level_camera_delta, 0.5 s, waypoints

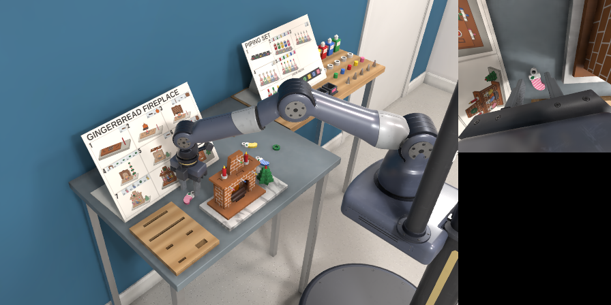R -125 1027 1062, 0 100 0, 85 0 -53, 42. Base. Camera 1060, 0 63 77, 100 0 0

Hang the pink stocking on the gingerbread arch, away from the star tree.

R500520500500500501500 B500500500
